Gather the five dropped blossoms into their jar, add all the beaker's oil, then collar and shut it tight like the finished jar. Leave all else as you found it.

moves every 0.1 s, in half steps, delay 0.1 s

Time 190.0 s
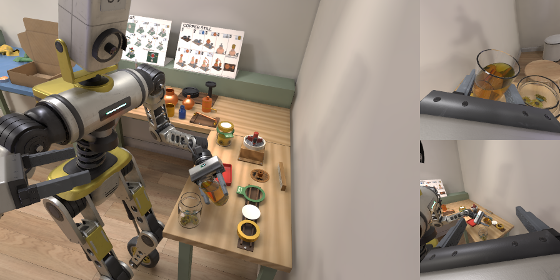C535 R449580339581507559559477422110e376641321 L520652388536527411423563488056e459659492

L502498501504500473500
L502500501502500477500
L502500501503500479500
L502498501503500479500
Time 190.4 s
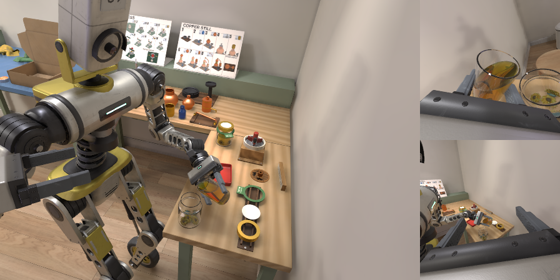C535 R449580339581507559559477422110e376641321 L520652388540522411435575490056e458658494

L502496501503500479500
L502496501503500479500
L500496500503500479500e487502494
L500498500503500479500e478506490
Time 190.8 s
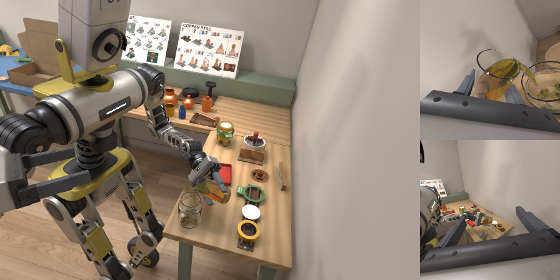C535 R449580339581507559559477422110e376641321 L521651388543518412448585492056e457658495

L500500500503500479500e480504491
L500504500503500479500
L500502500503500479500e486500496
L498502499503500479500
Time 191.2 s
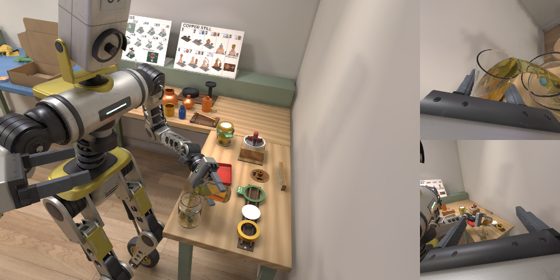C535 R449580339581507559559477422110e376641321 L521652388546513412462592494056e453659494

L498500499503500479500e491500500
L497498501503500479500
L497494501503500479500e492500498
L496494498503500479500
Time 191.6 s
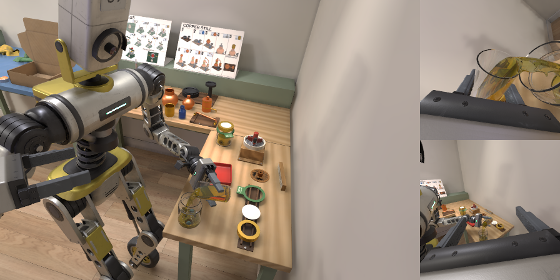C535 R449580339581507559559477422110e376641321 L520651388547507412478597496056e452658494

L496492498503500479500
L496490500503500479500e496500503
L496490500503500479500e497500501
L496490500503500479500e498498504
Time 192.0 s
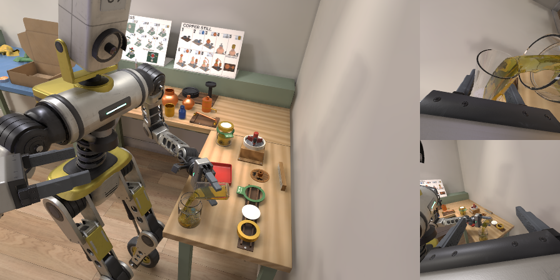C535 R449580339581507559559477422110e376641320 L519650388548502412494600499056e451658495

L494488499504500478500e500498504
L492488498505500476500e504496506
L492486498503500475500
L492486498503500475500
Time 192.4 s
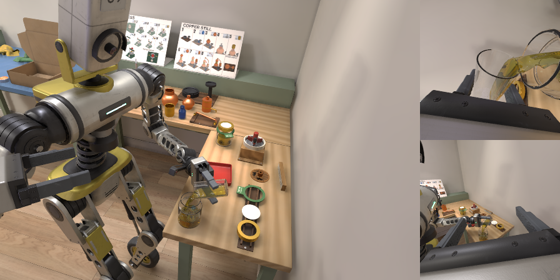C535 R449580339581507559559477422110e376641321 L518647388548496412512599502055e452657496

L490486498504500473500
L487486499504500473500
L487488499506500474500
L490488498505500476500
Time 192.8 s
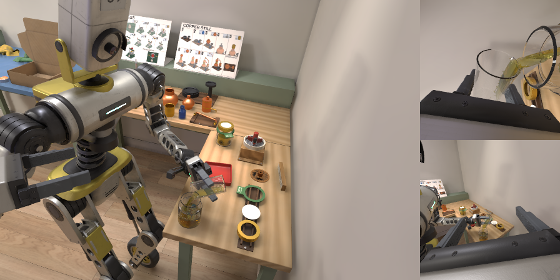C535 R449580339581507559559477422110e376641321 L515644387546488412534594505055e454656498

L494492499502500486500
L498498499500500496500
hold
L500500500
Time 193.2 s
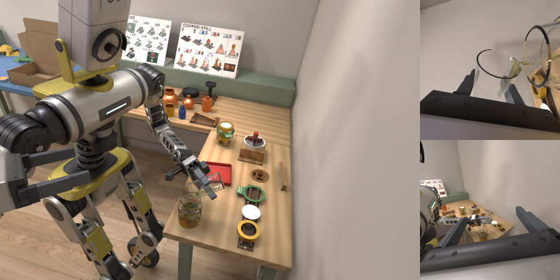C535 R449580339581507559559477422110e376641321 L514643387545486412540591506055e455656499

hold
hold
hold
hold
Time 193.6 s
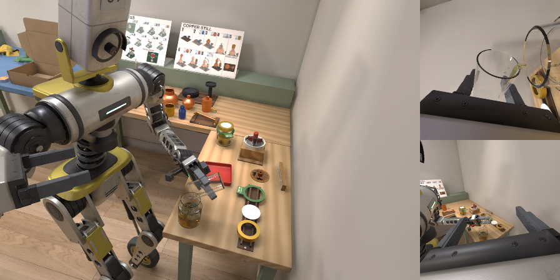C535 R449580339581507559559477422110e376641321 L514643387545486412540591506055e455656499

hold
hold
L506502501498500514500
L514506502495500529500
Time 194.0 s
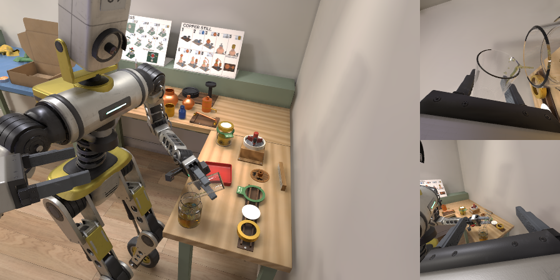C535 R449580339581507559559477422110e376641321 L515643387546486412539592506055e455656498

L514508502495500535500e473512477
L514510502496500538500e467512471
L513510501494500537500e468510470
L513510501495500535500e471510467
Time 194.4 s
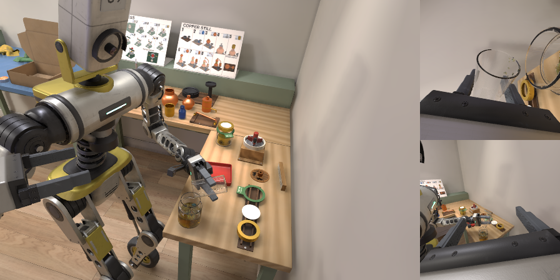C535 R449580339581507559559477422110e376641321 L518645388548496412512599502055e449659493

L513508501495498535500e473512463
L514502504494498537500e476510462
L521498508492498536500e483510461
L525494512490496535500
